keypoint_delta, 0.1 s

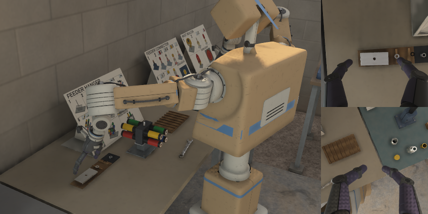R 308 651 1780, -21 94 27, 80 0 60, 34, tips 0 -26 146, 0 25 146. L -259 818 1200, -31 93 18, 50 0 87, 105, tips 0 61 146, 0 -60 147. Base. Camera 894, 2 43 90, 100 -4 0

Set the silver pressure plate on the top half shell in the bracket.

R500500500503501504496501498t500500500i500499500 L497512497502499504498499497i500500500 B500500500
